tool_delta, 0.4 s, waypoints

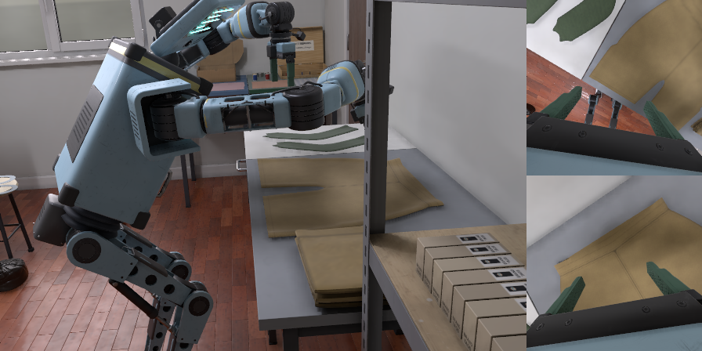R 324 432 1489, 37 92 -9, -26 1 -96, 110. L 49 274 1687, 0 100 0, 41 0 -91, 110. Base. Camera 570, -2 34 94, 100 5 0

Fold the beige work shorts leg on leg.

R500501500500500500500 L500501500500500500500 B493480510
